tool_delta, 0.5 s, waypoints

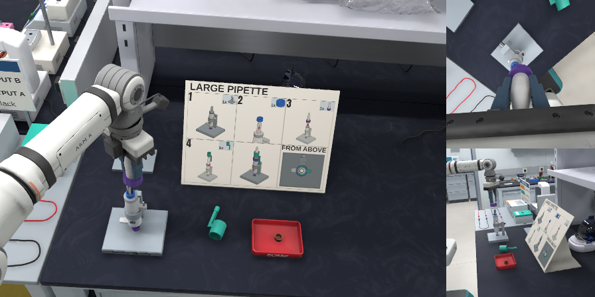R -153 710 596, 0 100 0, 75 0 -67, 26. Camera 977, 5 73 68, 100 -6 0

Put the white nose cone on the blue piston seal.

R496486515501500499475
